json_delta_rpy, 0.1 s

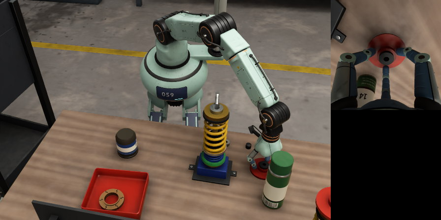R 475 377 27, -1 0 -100, -12 99 0, 54, tips 0 -35 147, 30 18 146, -30 17 147. Base. Camera 1410 129 1097, -75 -9 -65, -8 100 -4

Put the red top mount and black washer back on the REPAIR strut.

{"arm": {"position": {"x": -0.2, "y": 0.4, "z": -1.1}, "grip": 0.30, "thumb": {"thumb_x": 0.0, "thumb_y": 1.9, "thumb_z": -0.8}, "index": {"index_x": -2.6, "index_y": -1.5, "index_z": -0.8}, "middle": {"middle_x": 2.6, "middle_y": -1.5, "middle_z": -1.5}}}
